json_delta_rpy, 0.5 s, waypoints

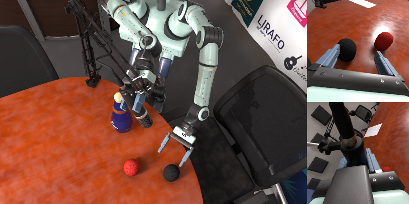R 595 126 413, 98 5 -20, -7 -83 -55, 44. L 608 303 83, 88 -23 -41, -26 -96 -3, 94. Camera 938 283 1211, -43 -11 -90, -33 94 5

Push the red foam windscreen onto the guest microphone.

{"right": {"position": {"x": -0.2, "y": 0.1, "z": 0.0}, "rotation": {"roll": 0.0, "pitch": 0.0, "yaw": 0.1}, "grip": 0.36}, "left": {"position": {"x": 44.1, "y": -119.3, "z": -13.0}, "rotation": {"roll": -1.9, "pitch": 0.4, "yaw": -10.2}}}
